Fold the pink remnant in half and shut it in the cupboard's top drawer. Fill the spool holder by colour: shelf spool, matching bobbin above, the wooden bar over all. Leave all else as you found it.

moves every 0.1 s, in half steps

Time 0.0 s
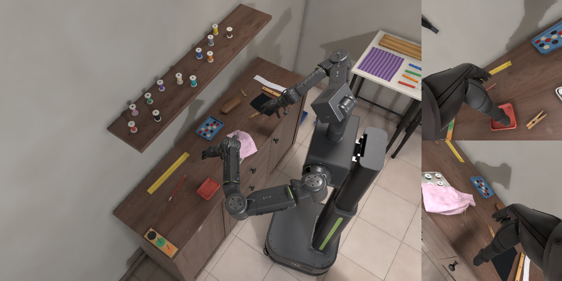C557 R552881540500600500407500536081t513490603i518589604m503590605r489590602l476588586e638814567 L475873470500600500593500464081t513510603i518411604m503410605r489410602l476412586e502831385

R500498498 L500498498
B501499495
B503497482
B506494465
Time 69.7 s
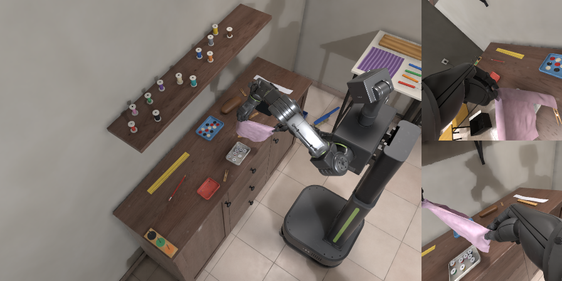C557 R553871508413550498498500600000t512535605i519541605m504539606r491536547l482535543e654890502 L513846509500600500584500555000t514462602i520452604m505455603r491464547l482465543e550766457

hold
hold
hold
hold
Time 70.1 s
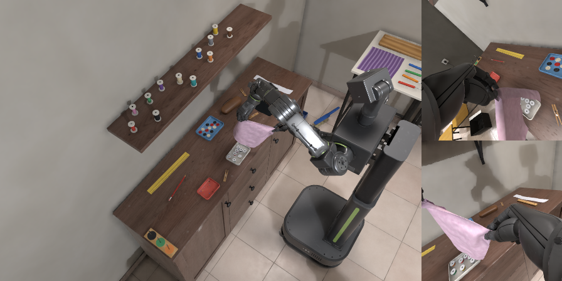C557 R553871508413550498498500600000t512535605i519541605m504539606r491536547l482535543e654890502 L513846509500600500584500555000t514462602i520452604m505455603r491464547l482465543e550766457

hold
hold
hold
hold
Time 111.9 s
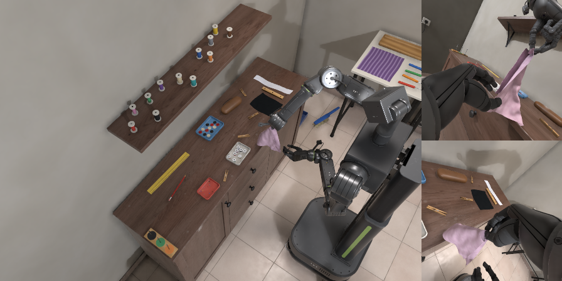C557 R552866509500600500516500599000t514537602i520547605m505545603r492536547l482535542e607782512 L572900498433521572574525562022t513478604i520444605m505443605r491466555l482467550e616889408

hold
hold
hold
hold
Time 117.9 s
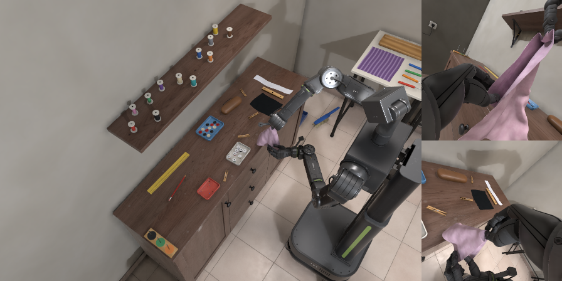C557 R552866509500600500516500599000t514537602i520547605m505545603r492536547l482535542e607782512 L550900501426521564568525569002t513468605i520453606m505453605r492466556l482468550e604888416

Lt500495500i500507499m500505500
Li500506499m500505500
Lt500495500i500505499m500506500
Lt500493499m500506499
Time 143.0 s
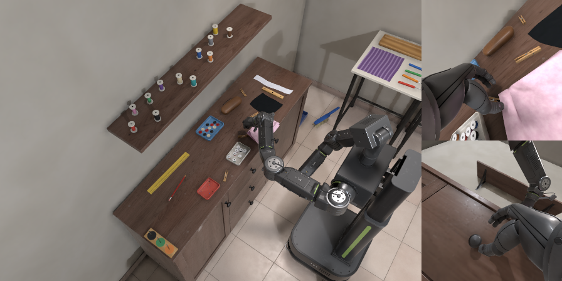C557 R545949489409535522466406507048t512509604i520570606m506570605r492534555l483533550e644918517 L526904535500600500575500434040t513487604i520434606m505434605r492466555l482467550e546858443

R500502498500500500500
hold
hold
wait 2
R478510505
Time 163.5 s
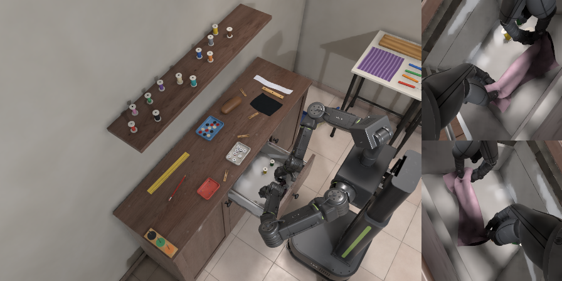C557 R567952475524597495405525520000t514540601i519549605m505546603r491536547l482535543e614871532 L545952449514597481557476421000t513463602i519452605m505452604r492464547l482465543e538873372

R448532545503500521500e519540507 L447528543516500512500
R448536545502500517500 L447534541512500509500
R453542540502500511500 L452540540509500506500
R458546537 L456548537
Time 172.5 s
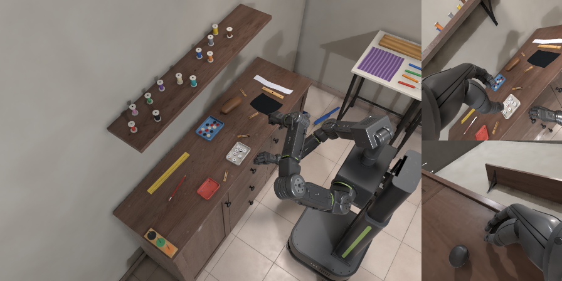C557 R532940499410544498456410499003t512531605i520547605m505546605r491534556l482533550e640906529 L551834490489598514562517423041t512487605i520434606m505434605r492466555l482467550e551803392

hold
Rm500514505
Rm500515505
hold
hold
Rm500516505 L500500500
hold
Rm500517505
L500500500
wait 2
R520488503m499517505 L500500500
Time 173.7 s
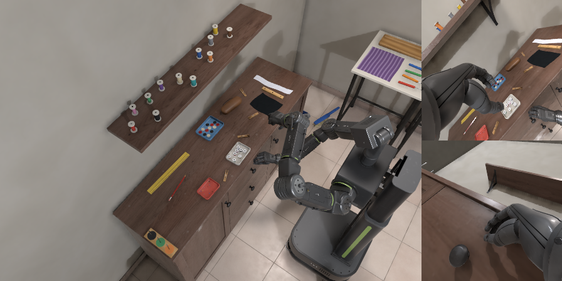C557 R532940499410544498456410499003t512531605i520547605m505547604r491534556l482533550e640907529 L551834489489598514562517423041t512487605i520434606m505434605r492466555l482467550e551803392

R549480499m499518506
R582470501500502498500
R605462500499502496500m500500501
R612450514498506491500m501488496e597474558
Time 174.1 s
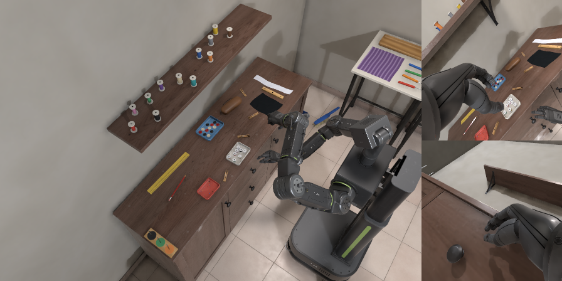C557 R542936499411546499454411499012t512531605i520547605m504563610r491534556l482533550e650906535 L550834490490598514562517423041t512487605i520434606m505434605r492466555l482467550e551803392

R609442528497508485500m501485495e597460560
R597436543497510479500e593444561
R588432556498512475500e589430560
R582428562497514470500e584420555
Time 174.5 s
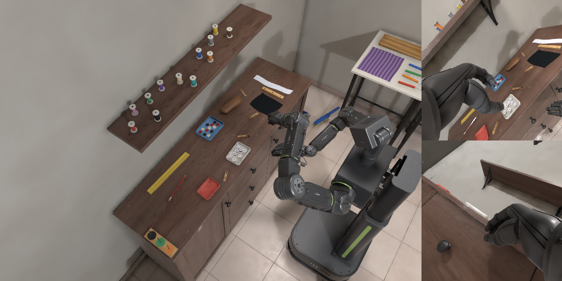C557 R559927506417555503445417504004t512531605i520547605m505549605r491534556l482533550e666898545 L550834490490598514562517423041t512487605i520434606m505434605r492466555l482467550e551803392

R579426568497516469500e581412550
R579426568495516468500e578404543
R578426570495516468500
R577426567495516468500
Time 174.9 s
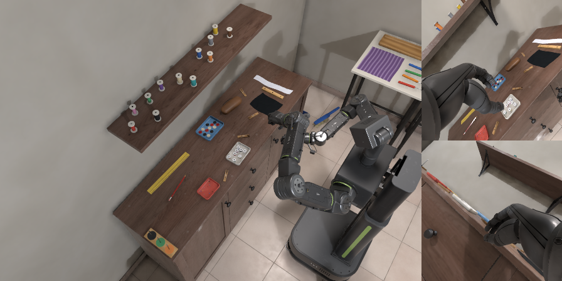C557 R573915518429569509432428512004t512531605i520547605m505548605r491534556l482533550e680882553 L551834490490598514562517423041t512487605i520434606m505434605r492466555l482467550e551803392

R577426567498516467500
R575428567498516467500
R573430566497516469500
R561442555496514474500
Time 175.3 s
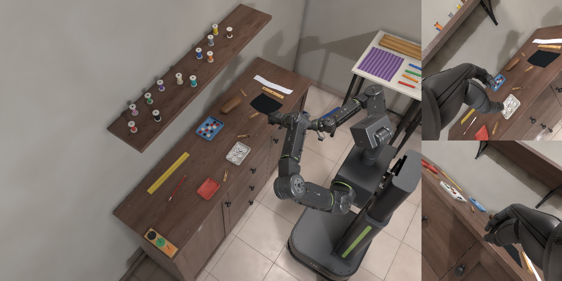C557 R586904530444582514421442521004t512531605i520547605m505548605r491534556l482533550e694866554 L551834490489598514562517423041t512487605i520434606m505434605r492466555l482467550e551803392

R546456542497510479500
R527472523
hold
hold
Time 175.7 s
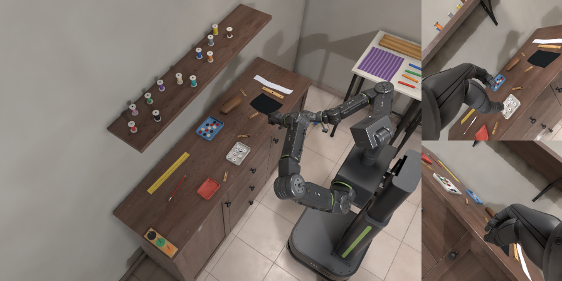C557 R592899536452587514417450525004t512531605i520547605m505548605r491534556l482533550e701860552 L551834490489598514562517423041t512487605i520434606m505434605r492466555l482467550e551803392

hold
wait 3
R500494498 L501494496
R500486498e498484501 L501486496e500488500
R500474498e498474501 L501476496e500476500
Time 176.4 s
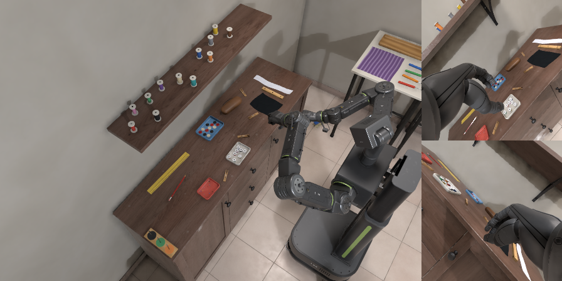C557 R592898536453587514417450525004t512531605i520547605m505548605r491534556l482533550e702860552 L551833490489598514562517423041t512487605i520434606m505434605r492466555l482467550e551802392

R500464498e498462501 L500464498e498464501
R500454498e498454500 L500454498e498456501
R500444498e500448500 L500444498e500448502
R500434498e500444500 L501434496e501444502
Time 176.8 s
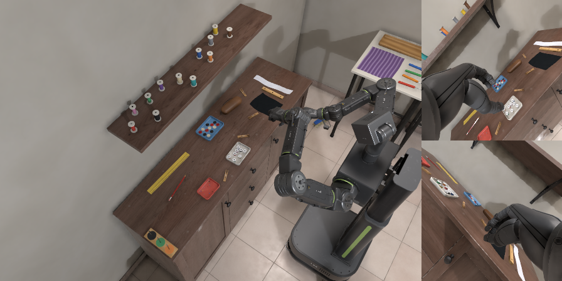C557 R592891536452587515417450525004t512531605i520547605m505548605r491534556l482533550e702852552 L550826490489598514562517423041t512487605i520434606m505434605r492466555l482467550e551795392

R500434498e500444500 L501434496e502444500
R500440498e500446500 L503440497e500446502
R500444498e498446500 L500446498e500446502
R500446498e498446500 L500446498e500446502
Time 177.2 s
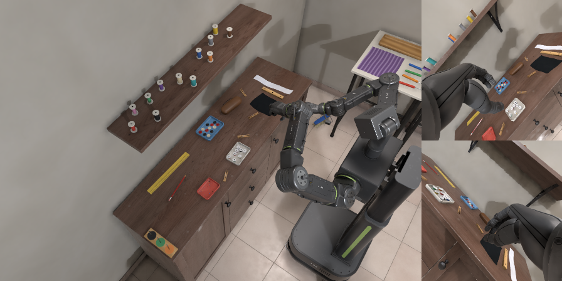C557 R592880536452587515417450525004t512531605i520547605m505548605r491534556l482533550e702843552 L551815490489598514562517423041t512487605i520434606m505434605r492466555l482467550e551786392

R500444498e500446500 L500444498e500446502
R500444498e500446500 L501442496e500446502
R502442499e500444500 L501442496e500446502
R503444497e498446500 L501446496e500448500
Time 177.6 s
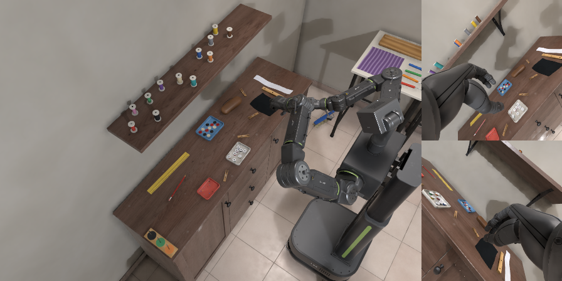C557 R592871536452587515417450525004t512531605i520547605m505548605r491534556l482533550e702834552 L551806490489598514562517423041t512487605i520434606m505434605r492466555l482467550e551777392

R501446496e498448501 L500448498e500450502
R500450498e498450501 L500450498e500450502
R500450498e498450501 L500450498e498450501
R500448498e498448500 L501448496e498448501
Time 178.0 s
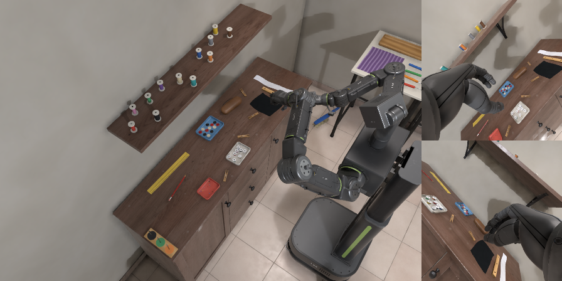C557 R592862536452587515417450525004t512531605i520547605m505548605r491534556l482533550e702825552 L550797490489598514562517423041t512487605i520434606m505434605r492466555l482467550e551768392

R500444498e498446501 L503444497e500446500
R501446496e498448501 L503446497e500448500
R501446496e498450500 L501446496e500450502
R501448496e498450500 L501448496e500450502
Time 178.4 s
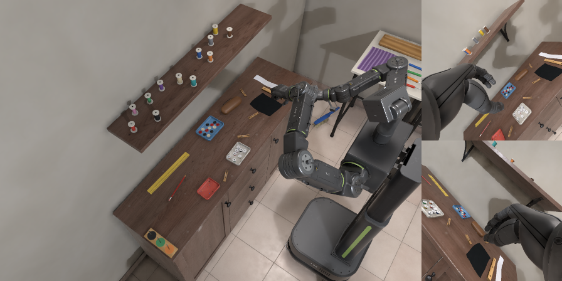C557 R592853536452587515417450525004t512531605i520547605m505548605r491534556l482533550e702816552 L551788490489598514562517423041t512487605i520434606m505434605r492466555l482467550e551759392

R500448498e498448500 L500448498e500450502
R500448498e498450500 L500448498e500450502
R500450498e498450500 L501450496e498450501
R502446499e500448500 L501446496e498448500
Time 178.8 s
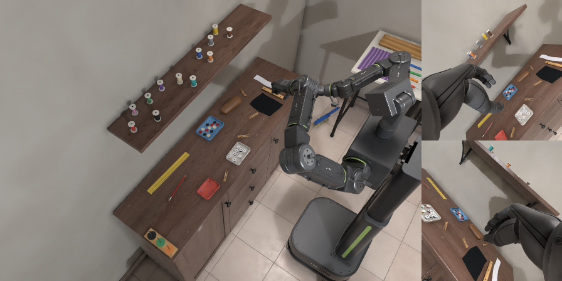C557 R592845536452587515417450525004t512531605i520547605m505548605r491534556l482533550e702807552 L550780490489598514562517423041t512487605i520434606m505434605r492466555l482467550e551750392

R500446498e498446500 L501446496e500446500
R501444496e498446500 L501446496e500446502
R501450496e498448501 L501450496e498448501
R501458496e498450501 L501458496e496450501
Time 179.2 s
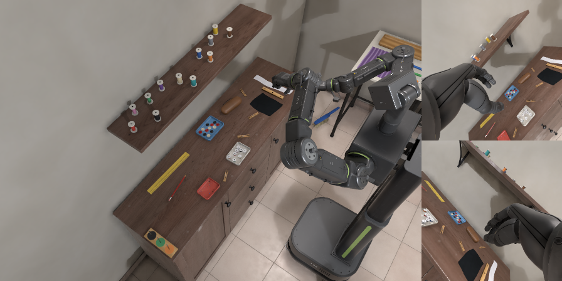C557 R592836536452587515417450525004t512531605i520547605m505548605r491534556l482533550e702798552 L550771490489598514562517423041t512487605i520434606m505434605r492466555l482467550e551741392

R500468498e498462501 L501468496e498460501
R500478498e498476501 L503480497e500474502
hold
hold
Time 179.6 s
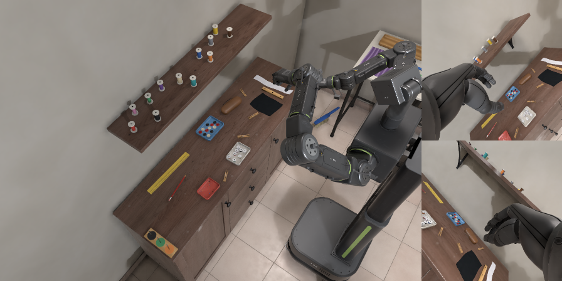C557 R592832536452587515417450525004t512531605i520547605m505548605r491534556l482533550e702793552 L551767490489598514562517423041t512487605i520434606m505434605r492466555l482467550e551736392

L500496498
hold
hold
hold
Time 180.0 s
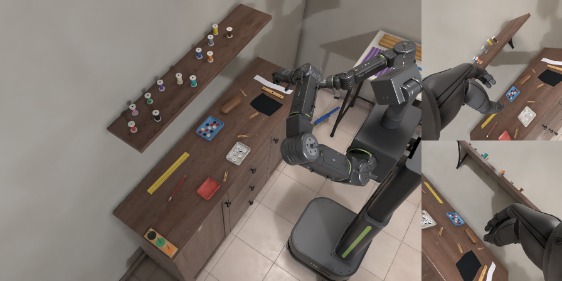C557 R592832536452587515417450525004t512531605i520547605m505548605r491534556l482533550e702793552 L551767490489598514562517423041t512487605i520434606m505434605r492466555l482467550e551736392

B502501500
B508506500
B518514500
L491502496 B528522499
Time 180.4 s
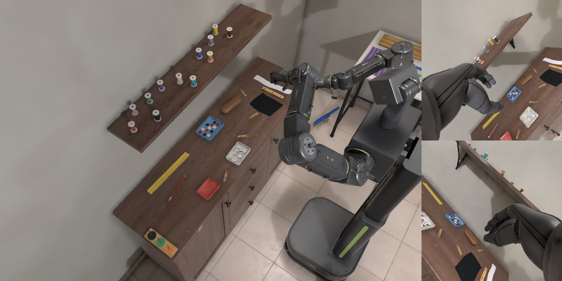C557 R587831536452586515417450525004t512531605i520547605m505548605r491534556l482533550e697793552 L546766490489598514562518423041t512487605i520434606m505434605r492466555l482467550e546736392

B537528499
B544533499
L492502498500500500500 B548536499
B551538499
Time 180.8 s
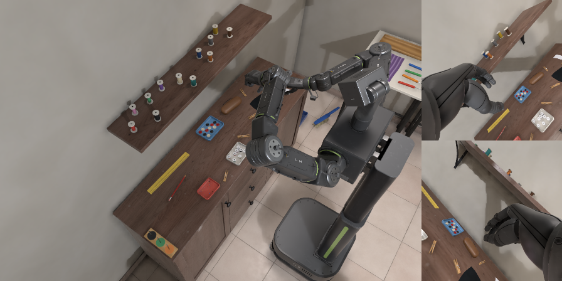C557 R561832536453587515417450525004t512531605i520547605m505548605r491534556l482533550e674793552 L519767490490598514562517423041t512487605i520434606m505434605r492466555l482467550e524736392

B552539499
B550538499
B546535499
B540531499
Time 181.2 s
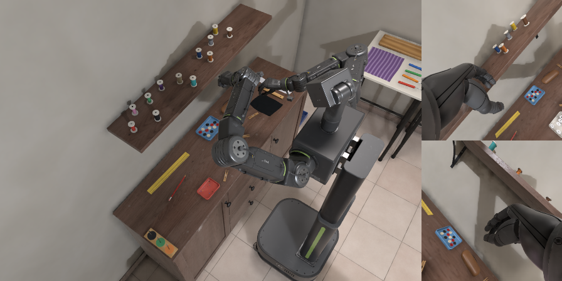C557 R535832536453587515417450526004t512531605i520547605m505548605r491534556l482533550e648793552 L493767490489598514561517423041t512487605i520434606m505434605r492466555l482467550e497736392

B533525499
B524518500
B514510500
hold
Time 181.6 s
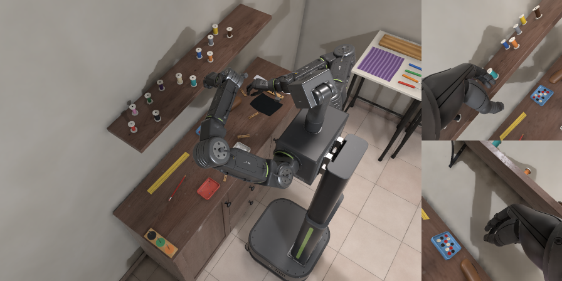C557 R524832536453587515417451526004t512531605i520547605m505548605r491534556l482533550e635793551 L482767490490598514561517423041t512487605i520434606m505434605r492466555l482467550e483736392

hold
hold
hold
hold
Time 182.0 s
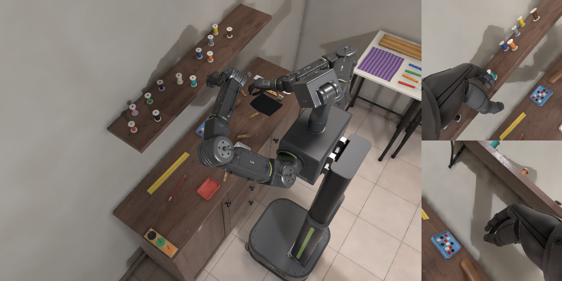C557 R526831537452587515417450526004t512531605i520547605m505548605r491534556l482533550e635793552 L484767490489598514561518423041t512487605i520434606m505434605r492466555l482467550e483736392

hold
hold
hold
hold
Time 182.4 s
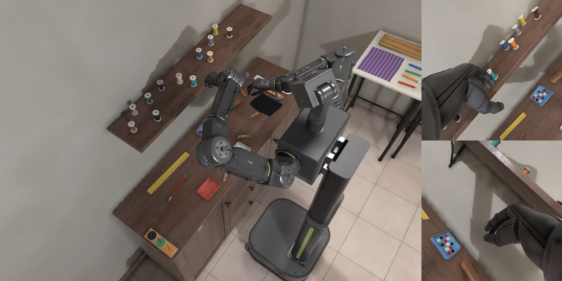C557 R525831536453587515417450526004t512531605i520547605m505548605r491534556l482533550e635793552 L483767490489598514561518423041t512487605i520434606m505434605r492466555l482467550e483736393

hold
hold
hold
L500498525502500500500
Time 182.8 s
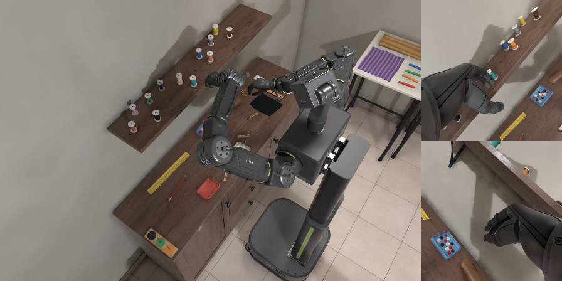C557 R525832537453587515417450526004t512531605i520547605m505548605r491534556l482533550e635793552 L483767491489598514561518423041t512487605i520434606m505434605r492466555l482467550e483736393

L504496554503498503500
L508494588
L510494607505498505500
L509494619505498505500e527490611
